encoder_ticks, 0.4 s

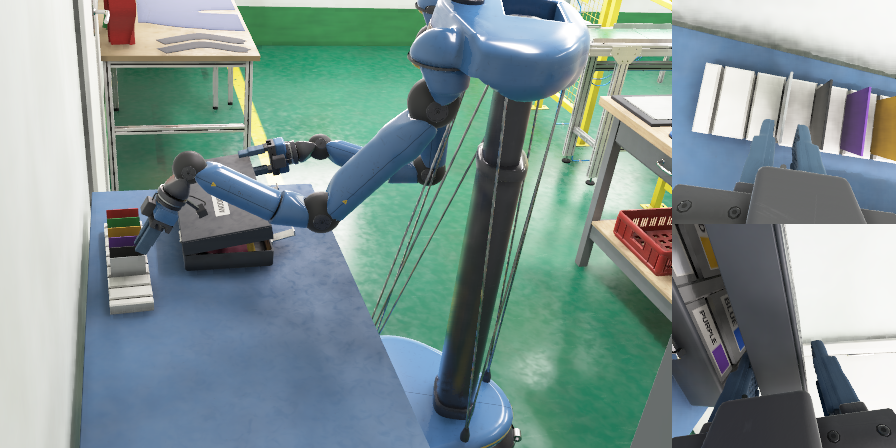R joints 0 -11 112 41 -31 -132, 573 -142 101, 92 34 -21, 20 7 98, 52. L joints 10 32 83 -6 -86 12, 702 355 106, 46 20 -87, 39 -92 0, 20. Torso joints 621. Base. Camera 138 1868 1102, 7 -86 -50, -99 -12 8
2050,1927,3322,2517,1697,551,52,2166,2416,2989,1974,1071,2179,20,621,0,0,2048

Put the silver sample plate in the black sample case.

2050,1928,3322,2517,1697,551,52,2171,2435,2888,1976,1153,2183,20,621,0,0,2048
